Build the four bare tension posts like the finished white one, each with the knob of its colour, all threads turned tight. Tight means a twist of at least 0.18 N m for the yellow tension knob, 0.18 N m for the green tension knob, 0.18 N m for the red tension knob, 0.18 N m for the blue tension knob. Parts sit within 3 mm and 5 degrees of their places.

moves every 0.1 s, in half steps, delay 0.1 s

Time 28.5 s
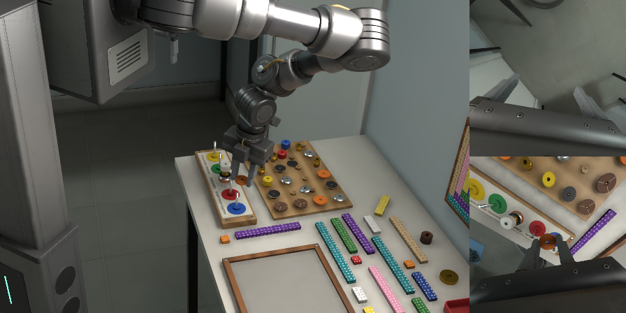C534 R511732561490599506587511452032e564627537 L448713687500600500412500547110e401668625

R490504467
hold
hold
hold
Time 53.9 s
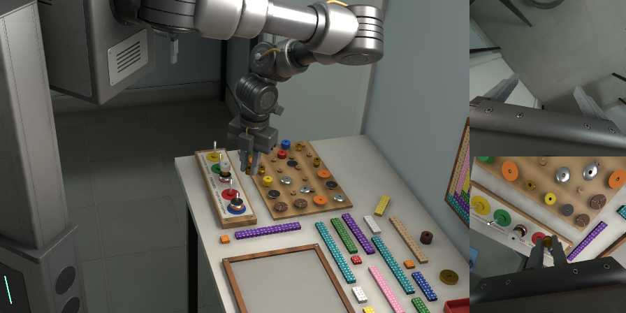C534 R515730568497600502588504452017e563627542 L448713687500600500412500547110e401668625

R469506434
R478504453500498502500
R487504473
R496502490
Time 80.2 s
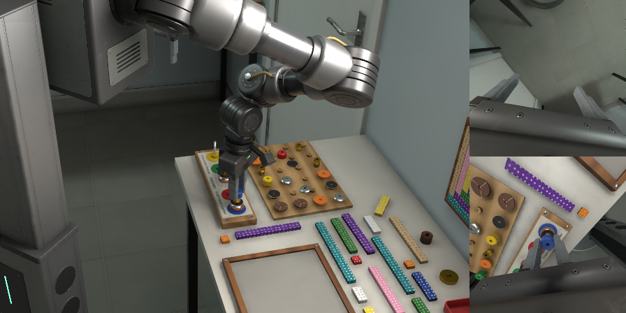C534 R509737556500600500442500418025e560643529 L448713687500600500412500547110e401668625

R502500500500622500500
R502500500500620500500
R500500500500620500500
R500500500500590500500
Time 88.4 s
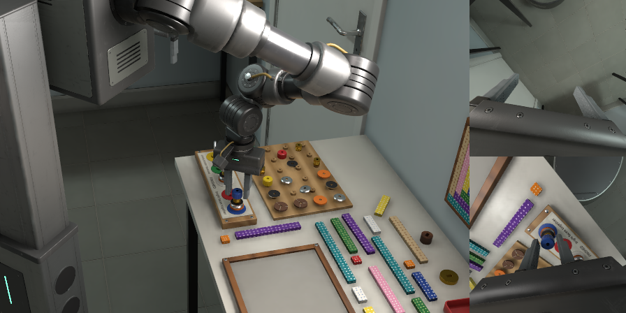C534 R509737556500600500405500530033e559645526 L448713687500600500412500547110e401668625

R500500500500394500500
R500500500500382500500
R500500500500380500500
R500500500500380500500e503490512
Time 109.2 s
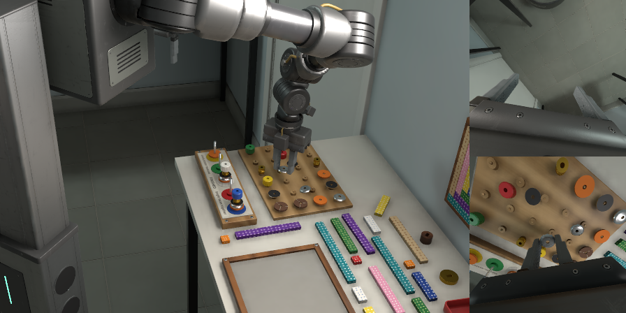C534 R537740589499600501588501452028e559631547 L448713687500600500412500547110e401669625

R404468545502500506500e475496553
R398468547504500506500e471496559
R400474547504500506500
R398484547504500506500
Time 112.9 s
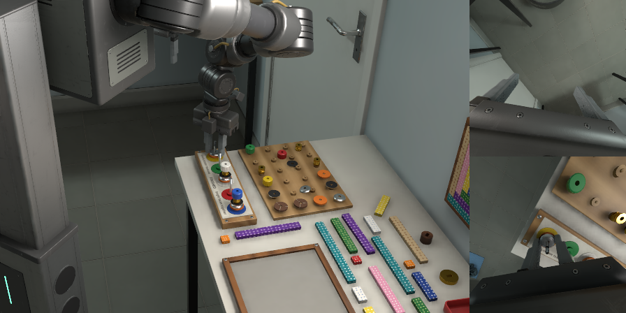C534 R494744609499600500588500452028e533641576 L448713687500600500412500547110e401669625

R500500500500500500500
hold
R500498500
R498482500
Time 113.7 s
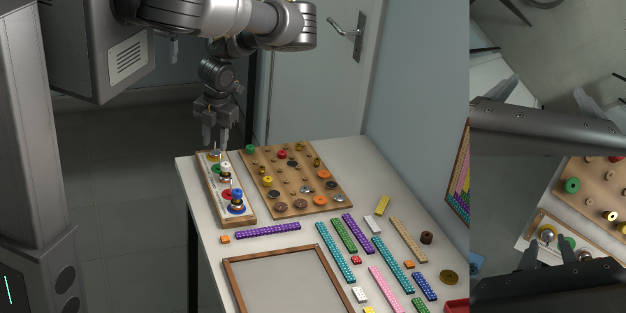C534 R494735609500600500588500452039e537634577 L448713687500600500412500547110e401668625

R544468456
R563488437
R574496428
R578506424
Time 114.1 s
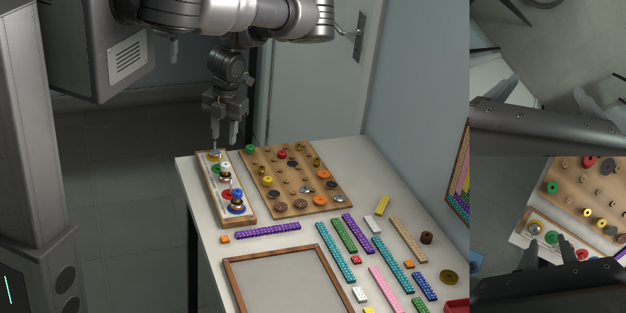C534 R502729602500600500588500452039e545631570 L448713687500600500412500547110e401668625

R576512424
R574522426
R572530429
R569534431e534500422
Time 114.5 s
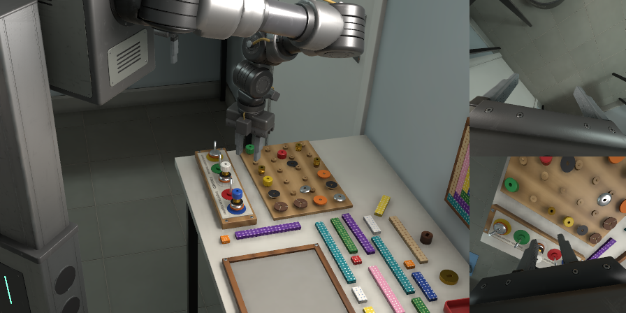C534 R517732587500600500588500452039e557630553 L448713687500600500412500547110e401668625

R563534439e528498429
R548526452e519498447
R534520466
R517510481
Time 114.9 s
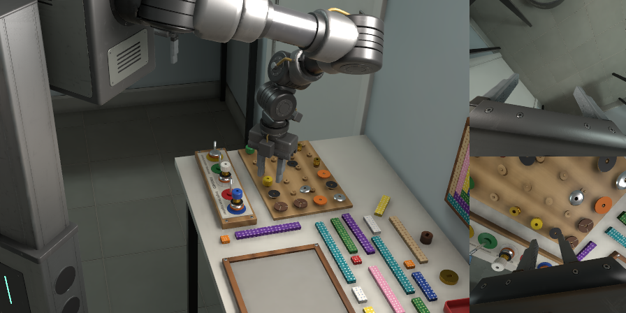C534 R530738574500600500588500452039e563630538 L448713687500600500412500547110e401668625

R506504492
R502500500
hold
hold
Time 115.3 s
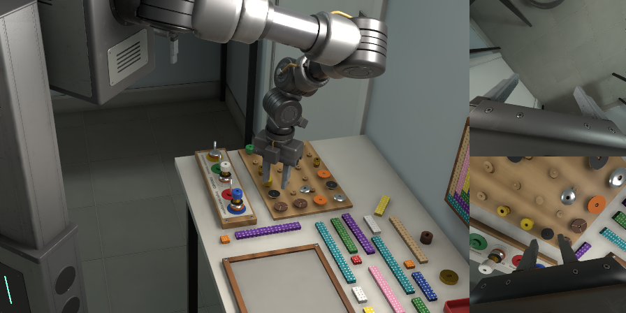C534 R532740572500600500588500452039e564631536 L448713687500600500412500547110e401668625

R500520500
R500538500
R498544500
R498534500
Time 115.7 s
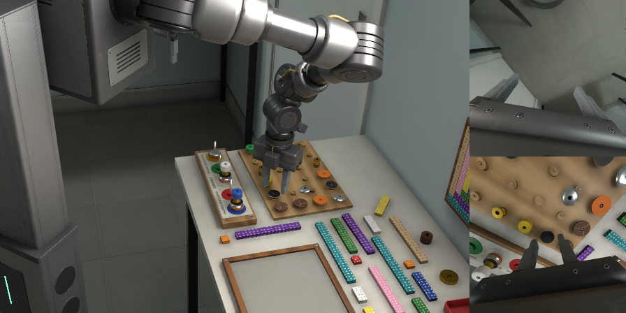C534 R532745572500600500588500452039e562633536 L448713687500600500412500547110e401668625

R500520500
R500508500
hold
hold
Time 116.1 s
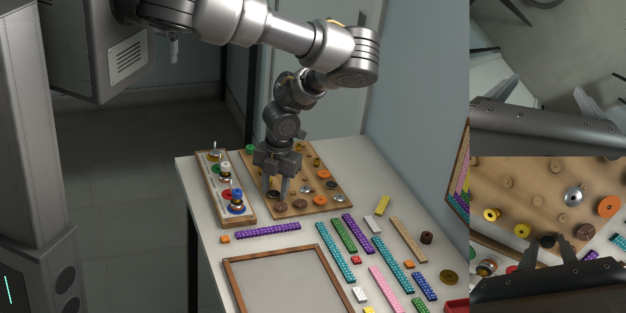C534 R532748572500600500588500452039e561636537 L448713687500600500412500547110e401668625

hold
R500498500500500500461
hold
hold
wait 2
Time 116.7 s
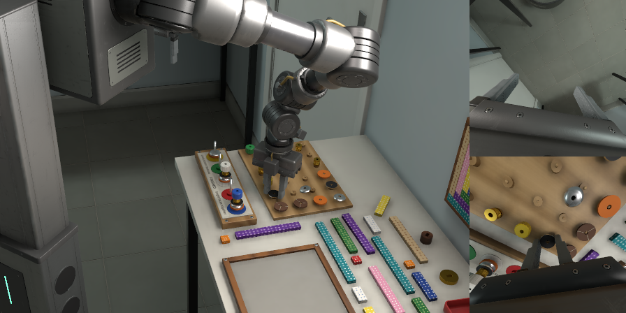C534 R532748572500600500588500452028e561636537 L448713687500600500412500547110e401668625

hold
R500490500
R500470500
R490454509
R473446527500500502500
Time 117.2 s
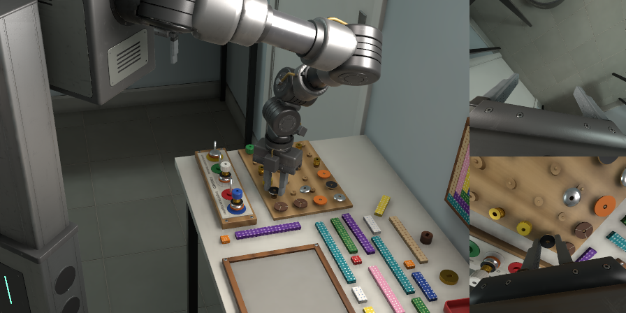C534 R532744572500600500588500452028e562634536 L448713687500600500412500547110e401668625

R452450546502500504500
R435454565502500504500
R422462574502500504500e472494579
R420470578502500506500e464496584
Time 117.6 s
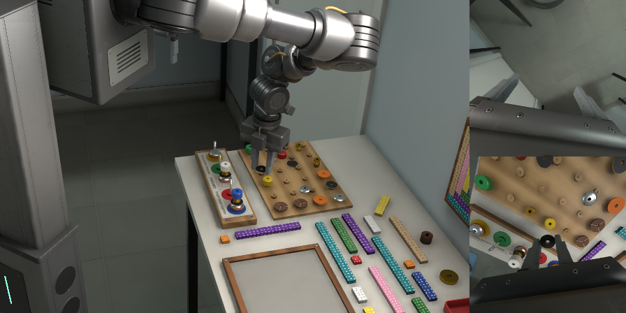C534 R522735582498600502588503452028e561631543 L448713687500600500412500547110e401668625

R420482578504500506500e458504580
R418494580504500506500
R422502574504500506500
R426504570504500506500
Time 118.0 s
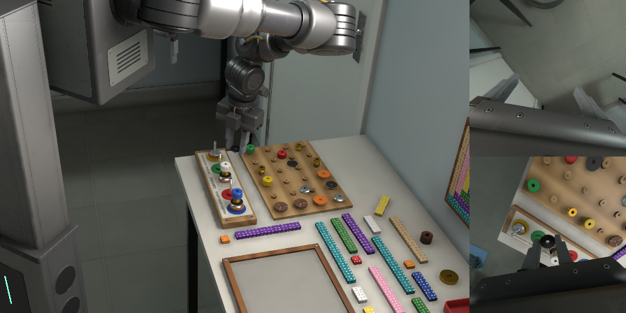C534 R505732598493600503587508452028e552632560 L448713687500600500412500547110e401669625

R441504557
R456504542502500502500
R475502525
hold
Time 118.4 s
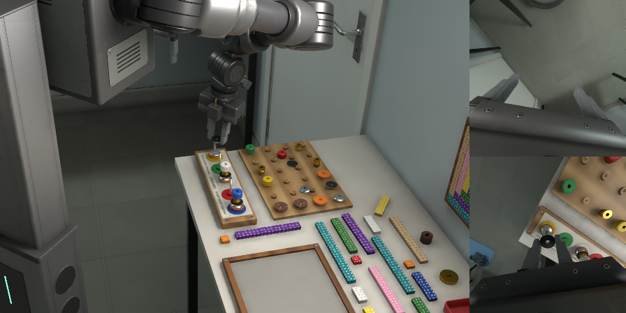C534 R495733609491599505587510452028e543635570 L448713687500600500412500547110e401669625

hold
hold
hold
R500500500
R500504500
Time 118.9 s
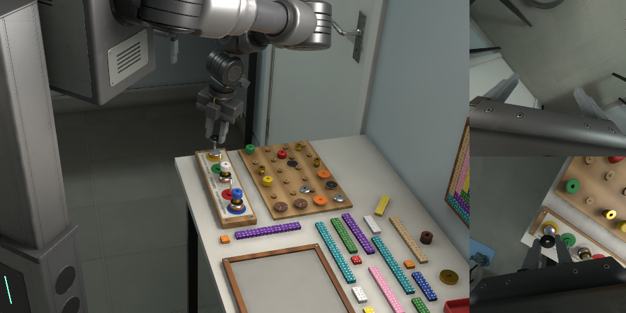C534 R494733609491599505587510452028e542635571 L448713687500600500412500547110e401669625

R500510500
R500512498
R500512500
R500512500
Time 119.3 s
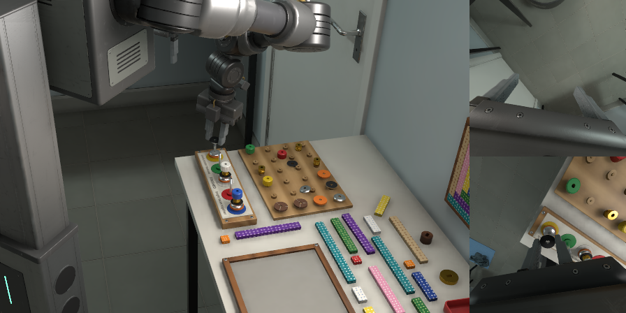C534 R494734609491599505587510452028e542636571 L448713687500600500412500547110e401669625

R500512498
R502510498
R502512498
R502512498
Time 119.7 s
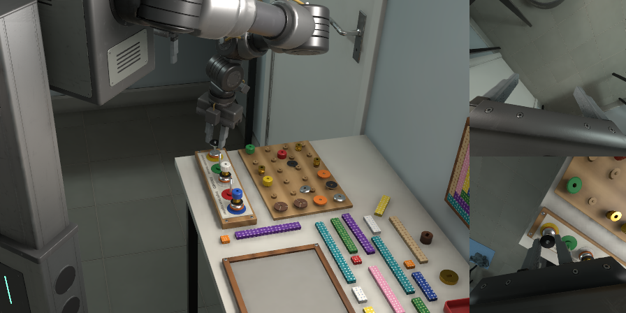C534 R494737609491599505587511452028e541638571 L448713687500600500412500547110e401669625

R502512498498500498500
R500512498496500494500
R500512498494500490500
R500514498494500490500
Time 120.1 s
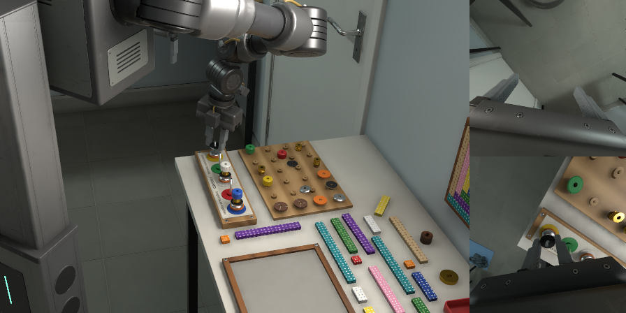C534 R494739609492600504587509452028e540639572 L448713687500600500412500547110e401669625

R500512500494500492500
R500512500496500492500
R500510500496500494500
R498508500
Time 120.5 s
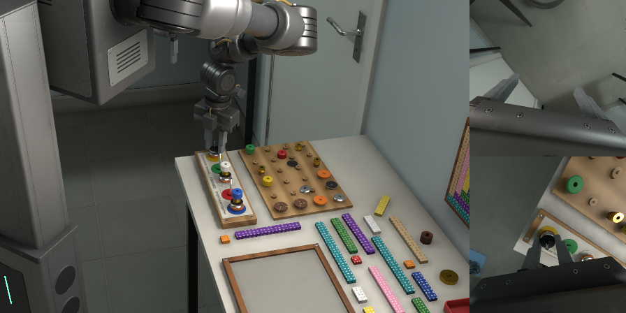C534 R494742609498600501588502452028e535640575 L448713687500600500412500547110e401669625

R500506500
hold
hold
R500500500
hold
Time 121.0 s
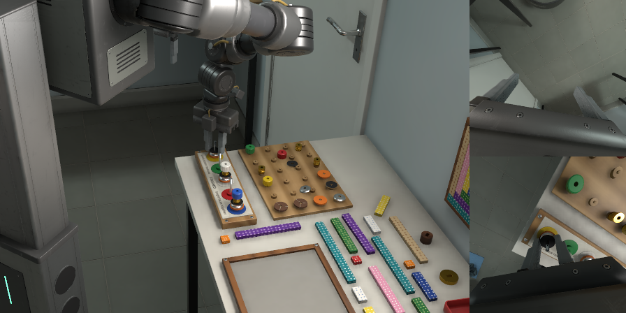C534 R494743609500600500588500452028e534641576 L448713687500600500412500547110e401669625

hold
hold
R500500500500500500510
R500500500500500500508
hold
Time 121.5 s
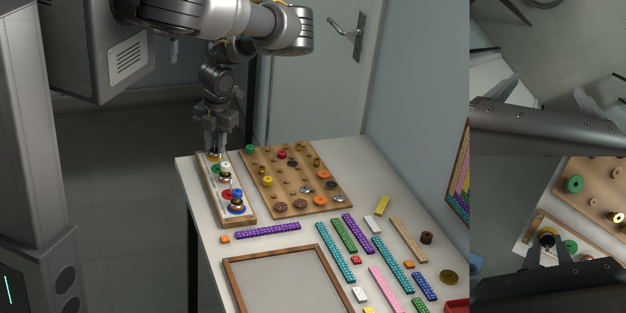C534 R494743609500600500588500452030e534641576 L448713687500600500412500547110e401669625

hold
R500498500
R498480500
R500456498
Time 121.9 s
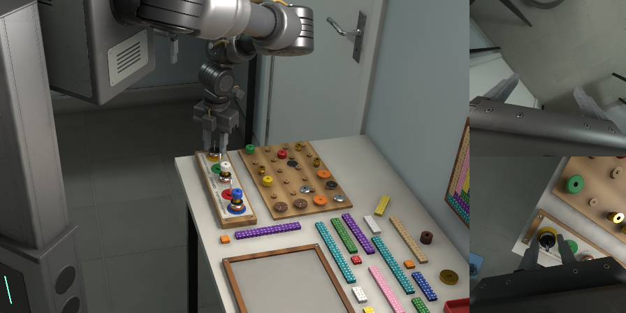C534 R494742609500600500588500452036e534641576 L448713687500600500412500547110e401669625

R506442496
R516440493
R541458482
R570480469
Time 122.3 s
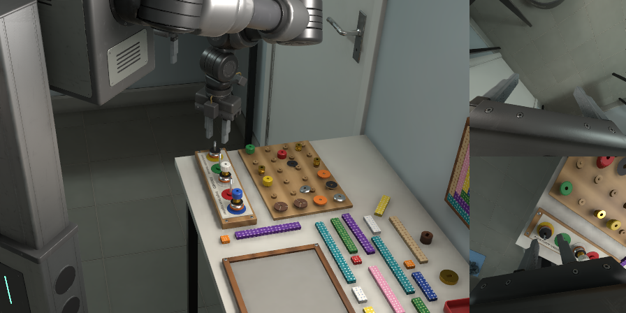C534 R496731608500600500588500452036e538635576 L448713687500600500412500547110e401669625

R590504460
R596522457
R588536458
R578540466
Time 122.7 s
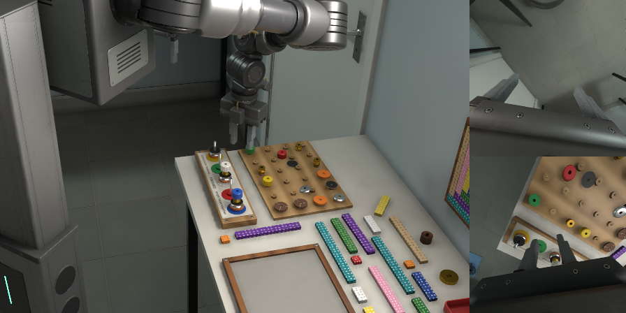C534 R514733601500600500588500452036e549632565 L448713687500600500412500547110e401669625

R559536475
R541528482e511504479
R520516491
hold
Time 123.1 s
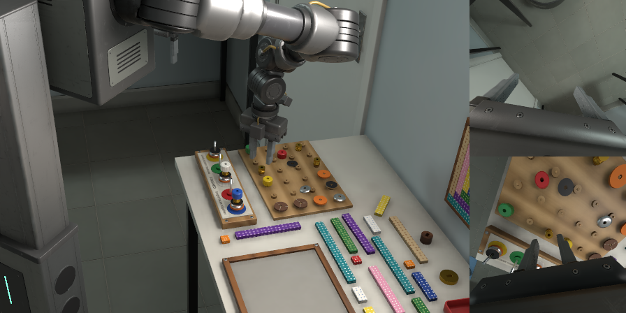C534 R525739596500600499588500452036e554634556 L448713687500600500412500547110e401669625

R500500500
hold
hold
R500518500500500500491
R500534500
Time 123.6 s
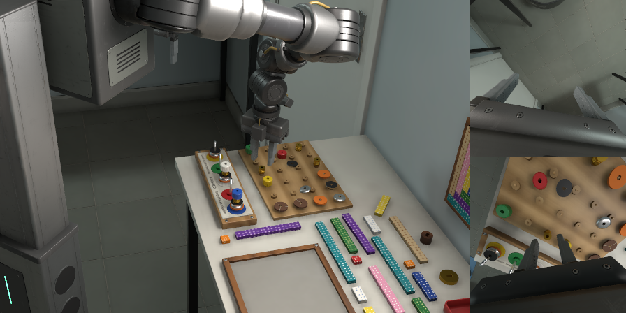C534 R525741596500600500588500452036e554634556 L448713687500600500412500547110e401669625

R498540500
R500530500
R500516500
hold
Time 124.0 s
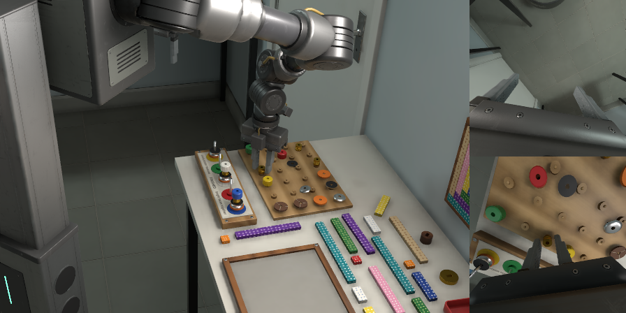C534 R525747596500600499588500452027e552638557 L448713687500600500412500547110e401669625

R498500500
hold
hold
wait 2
R500500500500500500473
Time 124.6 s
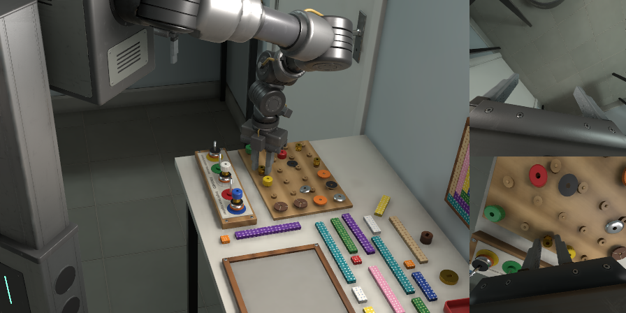C534 R525747596500600500588500452027e551638556 L448713687500600500412500547110e401669625

hold
hold
hold
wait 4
R500486500
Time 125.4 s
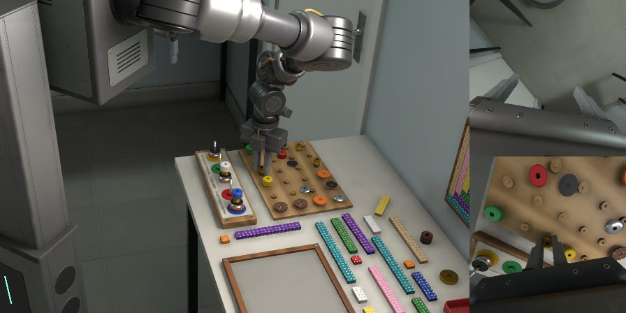C534 R525747596500600500588500452017e551638557 L448713687500600500412500547110e401669625

R500466500
R486446507502500500500
R459434518
R430438531502500502500
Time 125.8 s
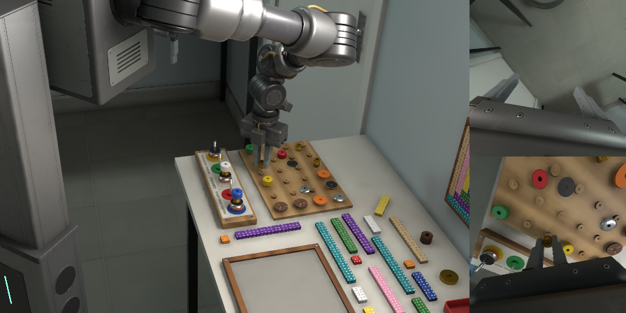C534 R524741596500600500588500452017e553635556 L448713687500600500412500547110e401669625

R408450542502498504500
R398470543502498506500
R400488543e449506564
R416500536502500504500
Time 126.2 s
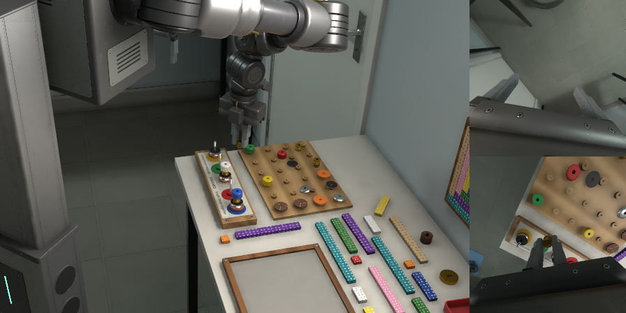C534 R508731603497600502588503453017e548633565 L448713687500600500412500547110e401669625

R441504525
R465504514
hold
hold
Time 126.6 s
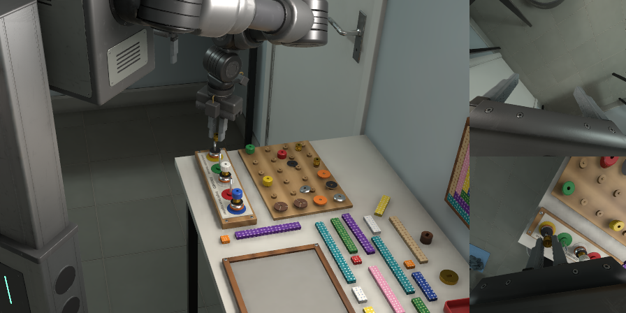C534 R494732609496600503588505453017e540635574 L448713687500600500412500547110e401669625

R500500498
hold
hold
R500504500
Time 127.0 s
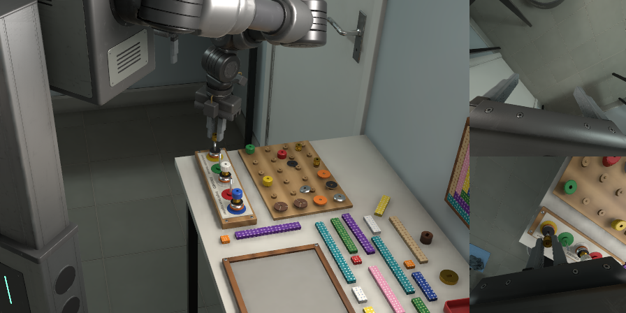C534 R494732609496600503588505453017e540635574 L448713687500600500412500547110e401669625

R500508502
R500512500
R500512500
R500512500
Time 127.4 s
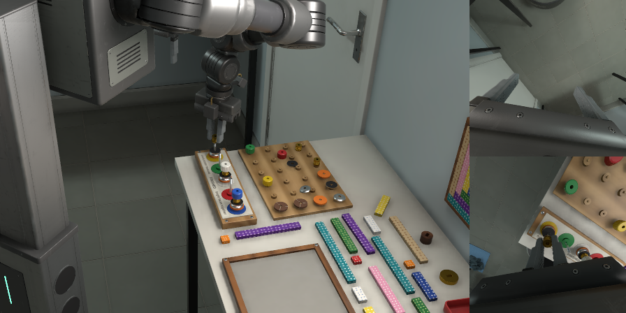C534 R494733609496600502588505453017e539636574 L448713687500600500412500547110e401669625

R502512500
R502512500
R502512498
R502512498
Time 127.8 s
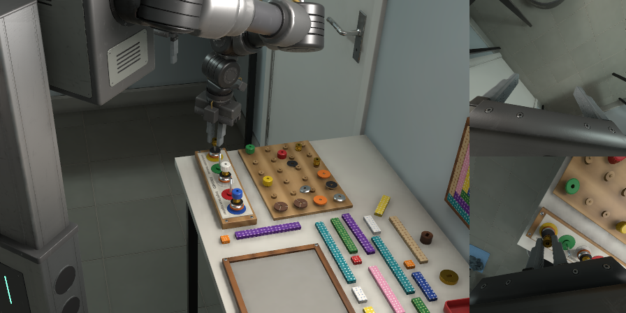C534 R494736609495600503588505453017e539637573 L448713687500600500412500547110e401669625

R502512498
R500512500498502496500
R500512500496500494500
R500512500496500494500
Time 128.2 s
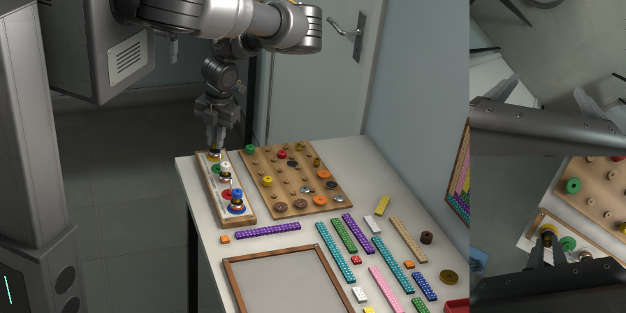C534 R494738609497600502588504452017e538639574 L448713687500600500412500547110e401669625

R500510500496500494500
R500508500
R500506500
hold
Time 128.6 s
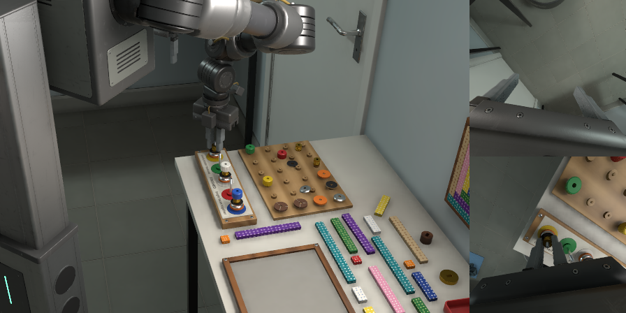C534 R494740609500600500588500452017e534640576 L448713687500600500412500547110e401669625

hold
R500500500500500500518
hold
hold
hold
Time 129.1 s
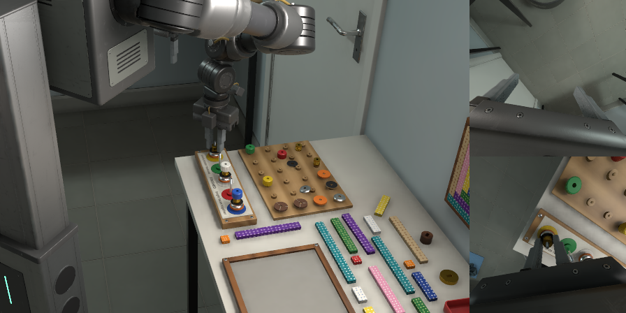C534 R494740609500600500588500452029e534640576 L448713687500600500412500547110e401669625

hold
R498480500
R500454498
R514444491500488500500
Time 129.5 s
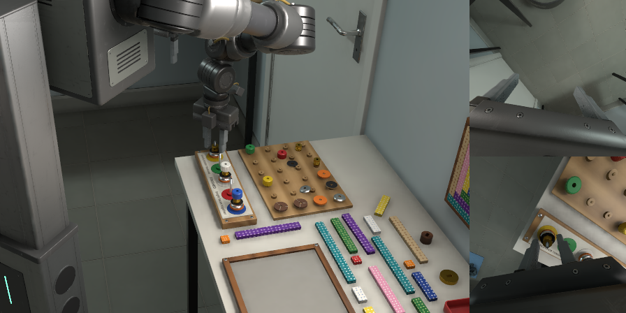C534 R494739609500600500588500452035e535639576 L448713687500600500412500547110e401669625

R531452478500470500500
R558470457500448500500
R581488440500430500500
R596508429498420500500e570470429
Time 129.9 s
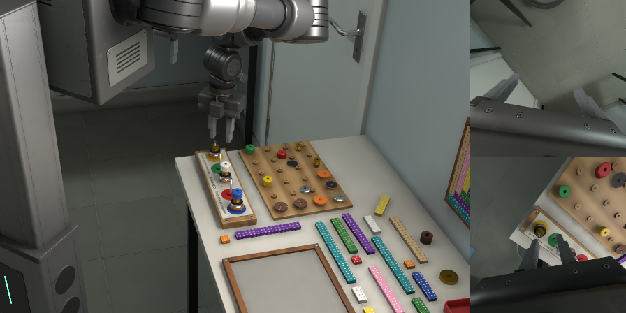C534 R500730605500600500595500470035e542632573 L448713687500600500412500547110e401669625

R596522429500418502500e562476427
R587534434500422502500
R579542440500426500500
R562538453500442500500
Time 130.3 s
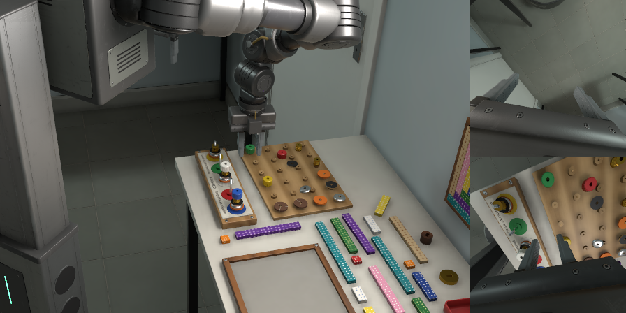C534 R519734591500600500597500524035e555627558 L448713687500600500412500547110e401669625

R546528466500462500500
R525516481500482500500
hold
R500500498
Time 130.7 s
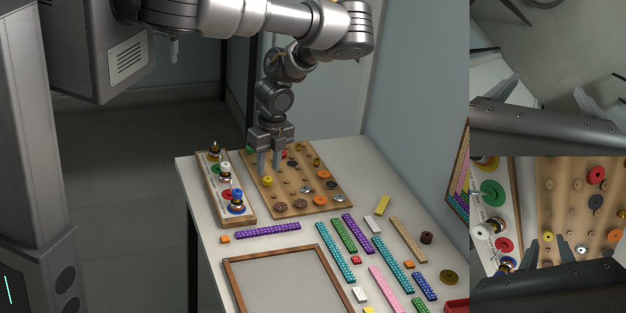C534 R529740584500600500585500552035e559628550 L448713687500600500412500547110e401669625

hold
hold
R500518500
R500536500
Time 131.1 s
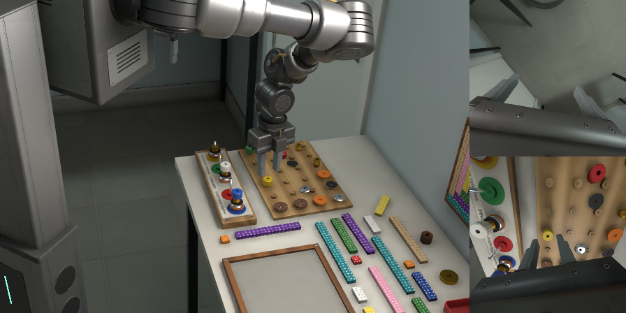C534 R529740584500600500585500552035e559628550 L448713687500600500412500547110e401669625

R500542500
R500532500
R498518500
hold
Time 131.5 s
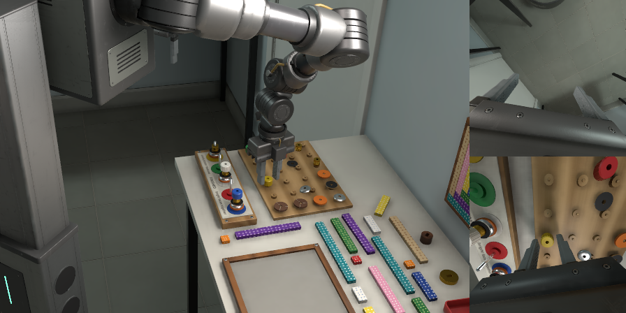C534 R529747584500600500586500552035e557633551 L448713687500600500412500547110e401669625

R500500500
hold
hold
R500500500500498500465
hold
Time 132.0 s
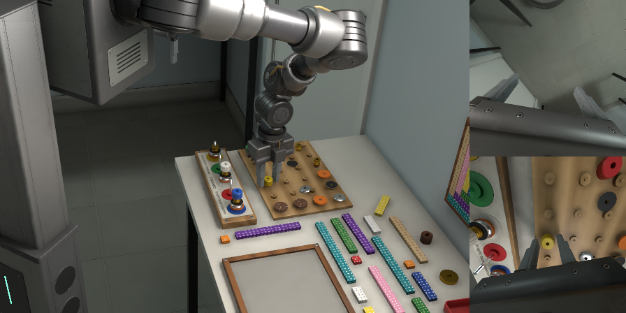C534 R529748584500600500585500552035e557633551 L448713687500600500412500547110e401669625

R500500500500500500500
hold
hold
hold
R498488500
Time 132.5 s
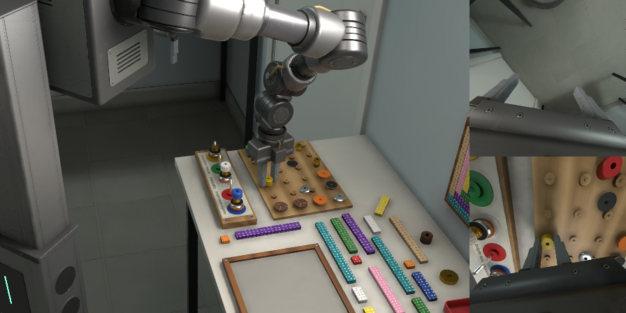C534 R529748584500600500585500552024e557633551 L448713687500600500412500547110e401669625

R498468500
R488450509500488500500
R467442524500468500500
R444444541500446500500
